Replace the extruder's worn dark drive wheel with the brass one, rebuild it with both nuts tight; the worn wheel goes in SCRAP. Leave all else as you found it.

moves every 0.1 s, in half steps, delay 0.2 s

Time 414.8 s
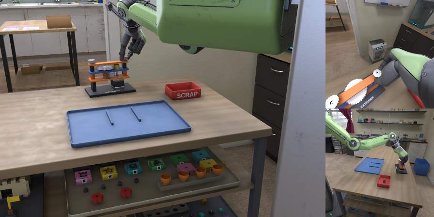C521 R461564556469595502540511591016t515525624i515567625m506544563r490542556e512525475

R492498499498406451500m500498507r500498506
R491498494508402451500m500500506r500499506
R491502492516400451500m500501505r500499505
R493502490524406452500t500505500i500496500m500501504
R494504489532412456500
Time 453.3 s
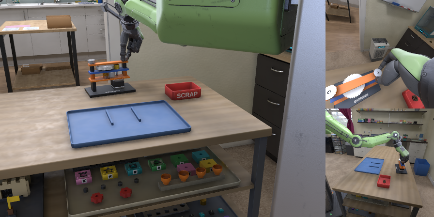C521 R462565555465594506545511589010t512530624i516565625m507545563r490543556e516530473

R494498505499494496500t501497501i500503501
R489496508486468468500t501496500i500504500
R487496510480442450500t502496500i500505500
R488496507482424446500i500503500
R490498503490414450500t501497500
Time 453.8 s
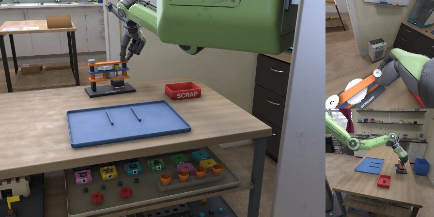C521 R461564555464593507545511588014t512527624i516567625m507545564r490542557e515529473

R492498499498406451500i500501500m500499505r500499504
R492500496508400451500t502498500m500499507r500499505
R491502492517400452500m500499507r500499506
R493502490525406454500t501505500i499497500m500500506r500499506
R496504488532412456500t500504500
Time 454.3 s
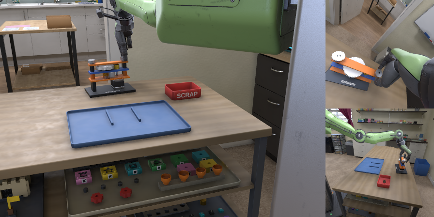C521 R460564555521598497462511592019t514523624i515571625m507544570r490541561e505519476

R499506486538420461500t500504500i500497500
R500506487543430468500t500503500i500496500
R500504490535448476500t500503500i501500500
R501502494519474488500t500499500i500499500
R500500500498504501500t501502499i501495499m500500499r500500499
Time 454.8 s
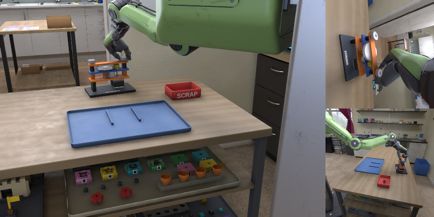C521 R460565555538579548414511550014t515527624i515569625m507543574r490540566e514533470

R499498506477530512500t501507498i501489498m500500497r500500497
R497496510466548521500t501512497i502485496
R500496510463560528500m500500497r500500497
R503494510465570534500t502513497m500500497r500500497
R507494510469578538500m500500497
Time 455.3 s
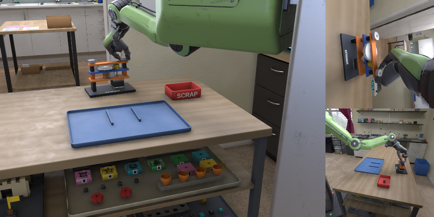C521 R460565555539586534421512561011t515529624i516566625m507544572r490540563e508527473

R509496508476582541500m500500497r500500497
R509498506482586543500m500500497r500501497
R511498504490588543500
R513498500497588542500t505513496m500500497r500501497
R513500498502584543500
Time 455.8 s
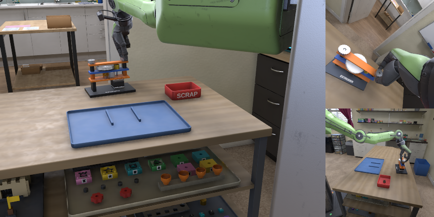C521 R460564555515599493473511596010t513530624i516566625m507544567r490540559e505518477

R512500496508576544500
R508500494515564544500t507513497i501490498m500501498r500501499
R505502494521552544500
R504502495518536537500t504506499i500496499m500500499
R499500498510516520500t500499500i500501500m500499501r500499500
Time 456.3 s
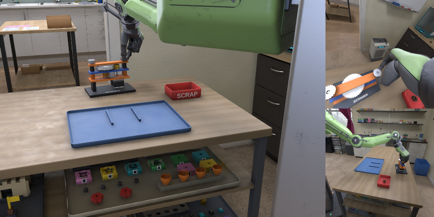C521 R462564555469595502540511591009t511530623i516563624m507544564r490542556e514527474

R496500501503504508500t500498500i500503500
Rt500497500i500504500
Rt501497500i500504500
Rt501497500
R500498500t502496500m500500503r500499503
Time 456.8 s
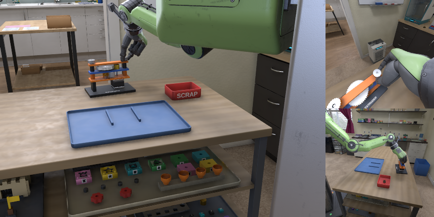C521 R461565555455588516553512584012t511528624i516567625m507544564r490541556e520533472

Rt503496501i500502501m500500506r500499505
Rm500500506r500500507
R500500500500500500500m499500506r500499506
Rt501499500i499501500m499500504r500500505
hold
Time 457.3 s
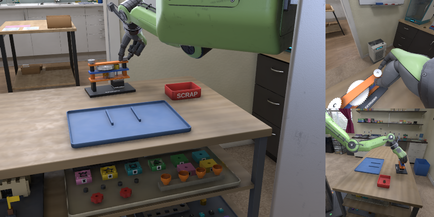C521 R461564555455588516553512584019t514523624i515570626m507543570r490540562e520533472

Rm500500502
hold
R500498500500498497500
R496498505491484482500
R492498509482464463500
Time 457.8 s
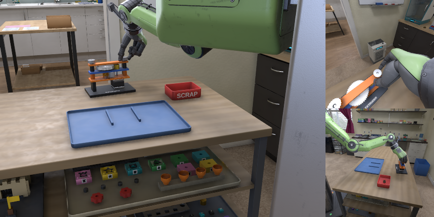C521 R462564555455588516553512584021t514522624i515572626m506543574r490540566e520533472

R489496508480440450500
R489498506483422448500
R490498503491414452500
R492498499499412456500t500504500i500495500
R493498498504422462500t500505500i500494500
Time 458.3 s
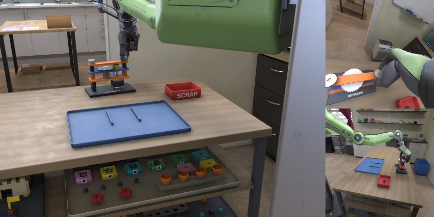C521 R461564556492599489510511599021t514522624i515572626m506543574r490540566e508521476

R493500498507438470500i500494500
R496502498505464484500t500504500i500495500
R499500498t500504500
Rt501502500i501495499
R502500499500500500500t501510497i502488496m500501498r500500498
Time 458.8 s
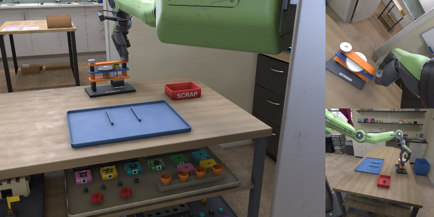C521 R460564556523597497460512591013t515527624i515566626m506543574r490540566e504517477

Rt501516495i503481494m500500497r500500497
R500500500500506503500t501518494i503480493m500500497
R503498500496530515500t501519494i503479493m500500497r500500497
R506498501493558528500t502519494m500500497r500500497
R508498501494578539500t503519494m500500497
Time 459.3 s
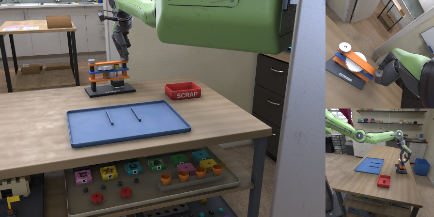C521 R460564556518598494468511594010t514529624i515564625m506543571r490540563e504517477

R512498499500586543500t505519494m500500497r500501497
R512500496505582544500
R507500492508568541500t507514497i502487496m500500498r500500498
R502500493506540525500t503504499i501496499m500500501r500499501
R496500498503510508500t500498500i500503500r500499502
